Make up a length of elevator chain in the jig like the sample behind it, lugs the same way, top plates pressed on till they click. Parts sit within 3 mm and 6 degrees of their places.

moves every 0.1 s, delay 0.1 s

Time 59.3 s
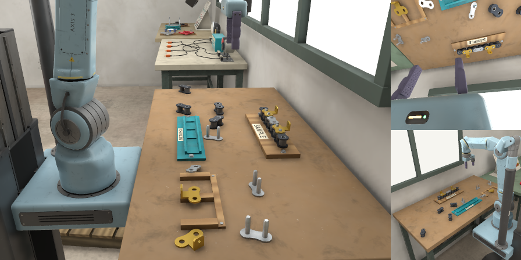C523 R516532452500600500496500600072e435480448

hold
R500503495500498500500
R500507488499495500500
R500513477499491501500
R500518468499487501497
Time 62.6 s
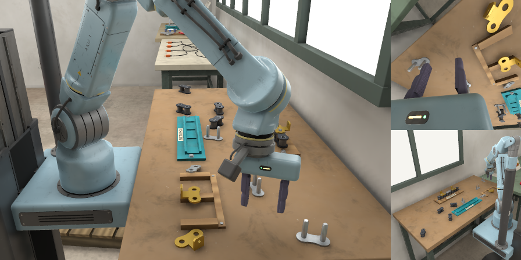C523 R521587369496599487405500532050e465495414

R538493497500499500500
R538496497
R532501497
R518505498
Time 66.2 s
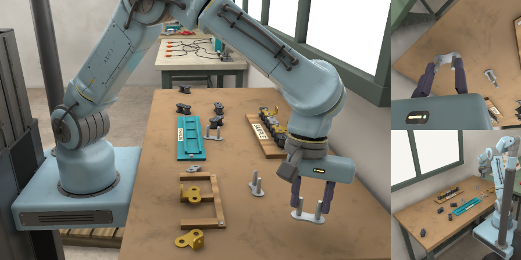C523 R539586374494599488408499540040e475500416

R474494550501517502500
R474497550501518502500
R474498551501518502500
R474498551500518503500
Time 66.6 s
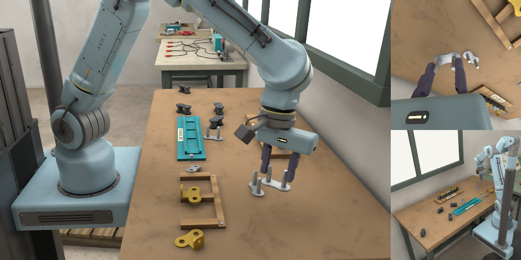C523 R528584396489599492422497562040e467491429

R474498551500519503500
R475499551500519503500
R475499550500518503500
R474498551499518503500
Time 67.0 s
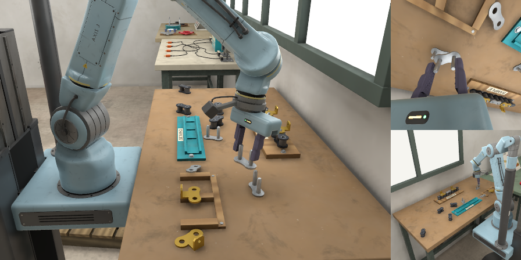C523 R517583418484599495442494582040e459486438

R474498551499518503500
R475498551499518503500
R475498550499518504500
R474499551499517504500
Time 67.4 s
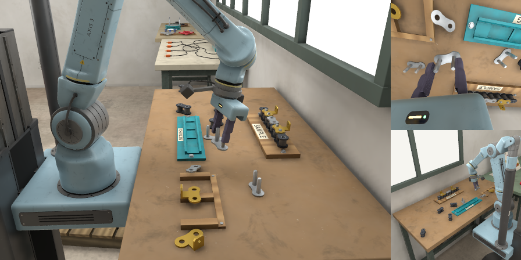C523 R506582440479598499467494594040e451483446

R476502548498516504500
R478506545498516504500
R483513536499512503500
R488518524499508501500
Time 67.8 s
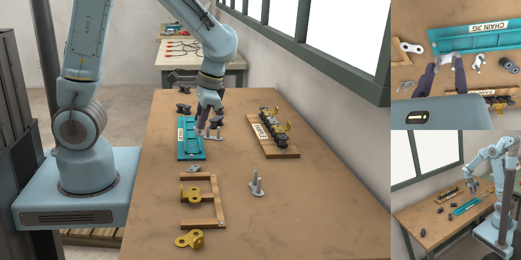C523 R495584460474596502491495599040e448482450

R495516512500504501500
R498511504
R500507501
R500504500
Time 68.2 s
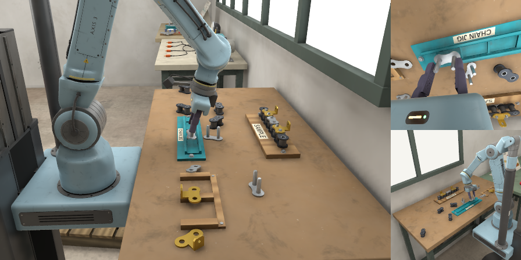C523 R493590465472596503496495600040e451483451

hold
hold
R500500500
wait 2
R501503501
R502506501
